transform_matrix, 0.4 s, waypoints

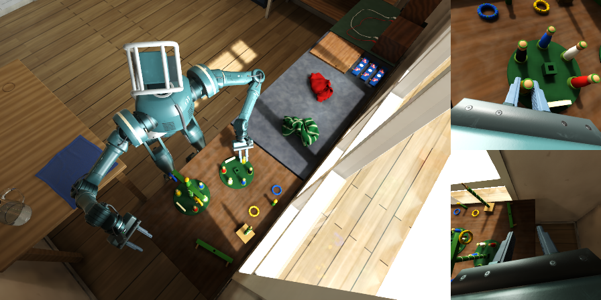R 493 -441 327, 63 20 -75, 31 -95 0, 46. L 426 185 40, 56 -32 -76, -50 -86 0, 23. Base. Camera 735 -302 1322, -30 32 -90, 67 74 4
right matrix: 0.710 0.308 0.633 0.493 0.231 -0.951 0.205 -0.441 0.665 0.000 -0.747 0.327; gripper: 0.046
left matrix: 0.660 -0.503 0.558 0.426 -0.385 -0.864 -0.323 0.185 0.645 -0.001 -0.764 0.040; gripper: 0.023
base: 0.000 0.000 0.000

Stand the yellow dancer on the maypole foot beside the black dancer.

right matrix: 0.710 0.307 0.633 0.493 0.229 -0.952 0.205 -0.441 0.665 0.000 -0.746 0.327
left matrix: 0.658 -0.504 0.559 0.426 -0.385 -0.864 -0.324 0.185 0.647 -0.002 -0.763 0.036; gripper: 0.046
